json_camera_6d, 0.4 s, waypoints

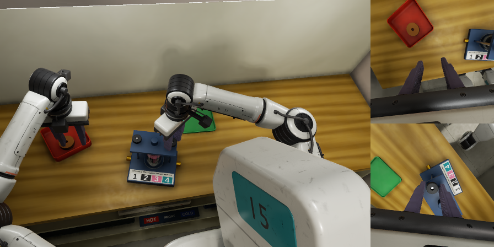R -40 56 923, -11 52 84, -64 61 -46, 35. L -327 50 865, -11 52 85, 99 -5 15, 45. Camera 990, 11 -52 -85
{"right": {"position": [-0.040, 0.056, 0.923], "rotation": [0.760, 0.591, -0.270, -0.641, 0.613, -0.462], "gripper": 0.035}, "left": {"position": [-0.327, 0.050, 0.865], "rotation": [-0.120, -0.852, 0.509, 0.987, -0.046, 0.154], "gripper": 0.045}}

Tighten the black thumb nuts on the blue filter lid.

{"right": {"position": [-0.040, 0.056, 0.923], "rotation": [0.948, 0.309, -0.074, -0.300, 0.794, -0.528], "gripper": 0.003}, "left": {"position": [-0.327, 0.050, 0.865], "rotation": [-0.120, -0.852, 0.509, 0.987, -0.046, 0.155], "gripper": 0.045}}
